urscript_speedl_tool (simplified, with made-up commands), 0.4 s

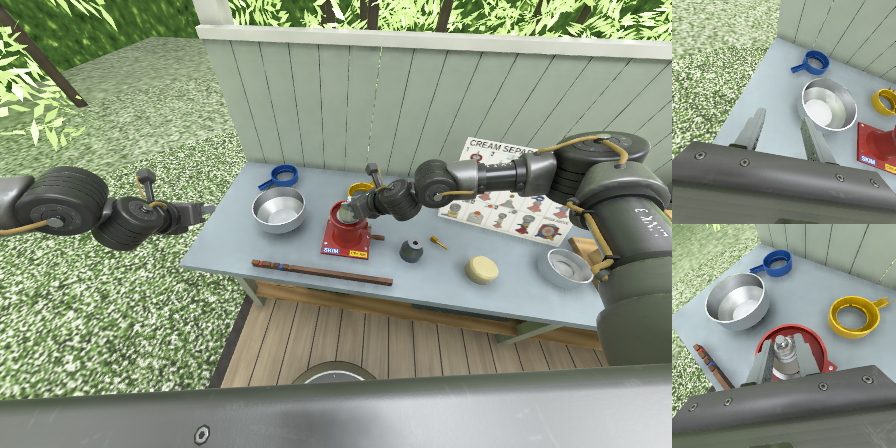R 43 499 480, -50 64 58, 76 0 65, 29. L -363 441 403, -1 64 77, 100 0 1, 50. Base. Camera 1450, 0 78 62, 100 0 0

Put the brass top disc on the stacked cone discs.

right: speedl(in_tool([0.000, 0.000, 0.000, 0.00, 0.00, 0.00]), a=5)
right: rq_move(122)
left: speedl(in_tool([0.000, 0.000, 0.000, 0.00, 0.00, 0.00]), a=5)
left: rq_move(138)
set_base([0.000, 0.000, 0.000])
